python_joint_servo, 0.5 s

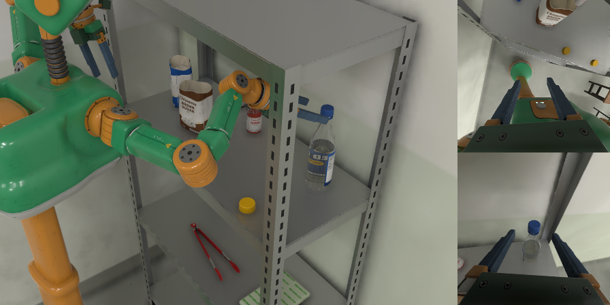R joints 75 91 -53 116 53 -68 -129, 453 -418 1273, 80 -35 -48, -40 -92 1, 80. L joints 150 46 -90 124 -37 88 98, 218 81 1283, 13 -21 -97, 23 -95 23, 56. Torso joints 945. Camera -415 -979 1908, 58 56 -60, 69 -72 -1
right.servo_j([1.304, 1.586, -0.925, 2.022, 0.925, -1.190, -2.250])
right.gripper.move(0.080)
left.servo_j([2.615, 0.802, -1.563, 2.162, -0.640, 1.530, 1.706])
left.gripper.move(0.056)
torso.move(0.945)

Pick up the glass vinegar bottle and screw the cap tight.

right.servo_j([1.011, 1.738, -1.293, 2.253, 0.158, -0.928, -1.504])
left.servo_j([2.615, 0.799, -1.563, 2.159, -0.642, 1.530, 1.705])
